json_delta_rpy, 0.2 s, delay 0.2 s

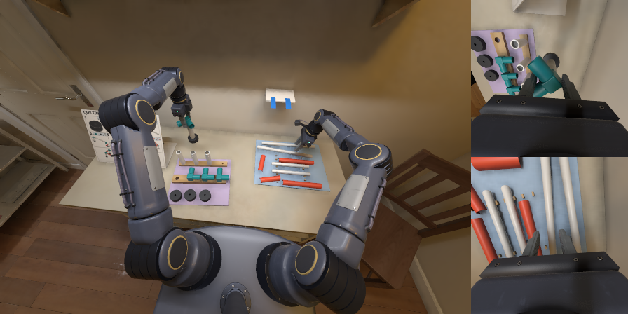R 658 -276 87, 3 25 -97, 99 -12 0, 40. L 623 319 244, 0 -1 -100, 100 -3 0, 50. Base. Camera 48 8 780, 58 7 -81, 11 -99 0

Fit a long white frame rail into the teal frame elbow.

{"right": {"position": {"x": -0.1, "y": 0.6, "z": 0.1}}, "left": {"position": {"x": 4.6, "y": 0.4, "z": -29.0}, "rotation": {"roll": 0.0, "pitch": 0.1, "yaw": 5.8}, "grip": 0.37}}
